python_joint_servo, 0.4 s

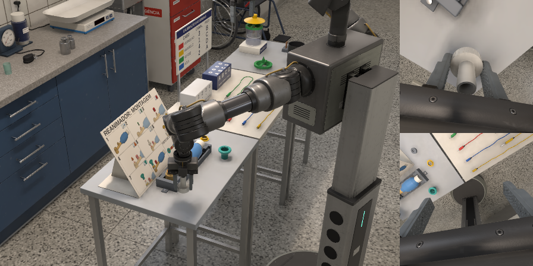R joints 136 -10 -142 51 -84 71 131, 586 -102 530, 0 0 -100, 0 -100 0, 110. L joints 78 82 -108 117 -63 -15 77, 315 512 72, 0 0 -100, -69 -72 0, 46. Torso joints 866. Camera -876 1585 1265, 61 -60 -51, -70 -72 0
right.servo_j([2.380, -0.180, -2.487, 0.884, -1.468, 1.246, 2.284])
right.gripper.move(0.110)
left.servo_j([1.362, 1.439, -1.893, 2.039, -1.099, -0.258, 1.347])
left.gripper.move(0.046)
torso.move(0.866)

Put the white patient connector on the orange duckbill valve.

right.servo_j([2.382, -0.187, -2.503, 0.879, -1.462, 1.261, 2.280])
left.servo_j([1.554, 1.246, -1.854, 1.938, -1.292, -0.115, 2.309])
left.gripper.move(0.041)
torso.move(0.865)
